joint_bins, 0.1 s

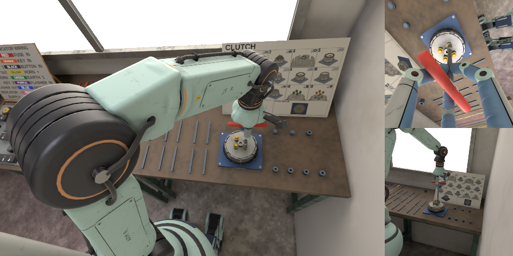R joints 35 6 111 7 56 -159, 331 -231 219, 0 0 -100, -51 86 0, 5, tips 0 -9 146, 10 6 146, -9 4 146. Torso joints 236. Base. Camera 21 -212 810, 45 23 -87, 15 -97 -18

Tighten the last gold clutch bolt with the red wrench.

128 128 128 128 128 128 0 128 128 128 128 128 128 128 128 128 128 128 128 128
